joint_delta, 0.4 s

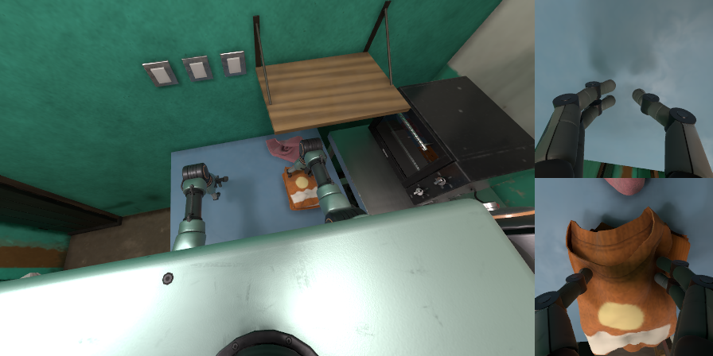R joints 12 0 71 0 -81 90, 490 -239 68, 4 0 -100, -1 -100 0, 83, tips 0 -50 145, 12 49 146, -12 49 147. L joints 6 -8 79 -2 -76 0, 477 162 70, 14 -9 -99, -99 1 -14, 21, tips 0 20 145, 12 -19 147, -12 -19 147. Torso joints 926. Base. Head -10 64. Camera 115 -11 866, 43 -8 -90, -17 -99 0

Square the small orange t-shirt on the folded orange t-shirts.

R502500491500507500501t500500500i500500500m500500500 L500500500500500500499t500500501i500500500m500500500 B500500500
